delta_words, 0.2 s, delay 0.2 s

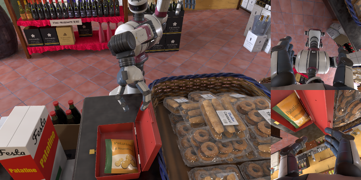R -7 500 525, 17 80 -58, 94 -30 -14, 50, tips 0 -34 145, 23 33 147, 0 33 147, -23 33 147. L 271 347 1160, 0 100 0, -63 0 -78, 126, tips 0 76 145, 23 -74 147, 0 -74 147, -23 -74 147. Camera 747, -1 63 78, 100 1 0

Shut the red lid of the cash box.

R right 69 down 21 away 6 tipnear 2 ccw 12 tipleft 7 open 1t500500500i500501500m500500500r500500500 L right 1
